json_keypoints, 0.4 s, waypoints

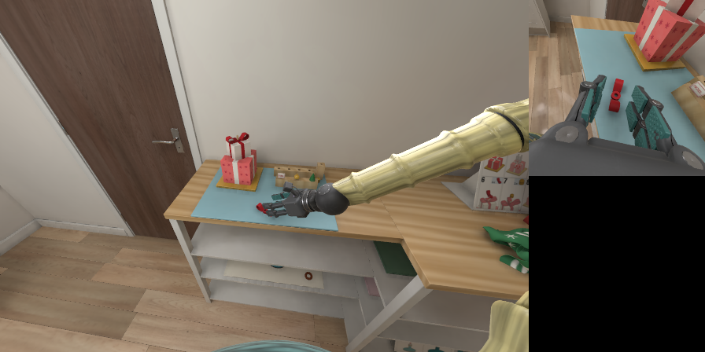R 602 -108 77, 58 57 -58, 71 -71 0, 45. Camera 137 -12 544, 81 -11 -58, -13 -99 0
{"arm": {"points": [533.4, -176.9, 147.4, 579.4, -84.9, 77.3, 625.6, -131.3, 77.5]}}

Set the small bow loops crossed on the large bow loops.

{"arm": {"points": [549.7, -171.8, 113.6, 593.7, -79.6, 42.7, 640.5, -125.2, 42.6]}}
